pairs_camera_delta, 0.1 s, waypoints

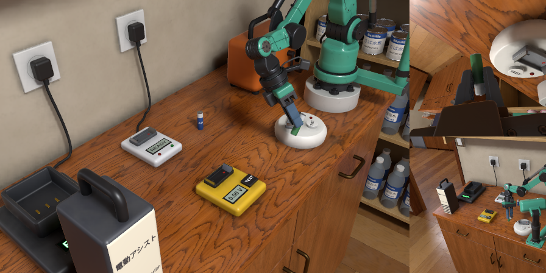R 195 -36 860, 50 77 40, -20 -34 92, 12. Camera 565, -2 -81 -58

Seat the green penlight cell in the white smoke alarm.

position x=+5 y=-19 z=+14 rotation rx=-3.1 ry=-13.4 rz=+0.4 grip=-12
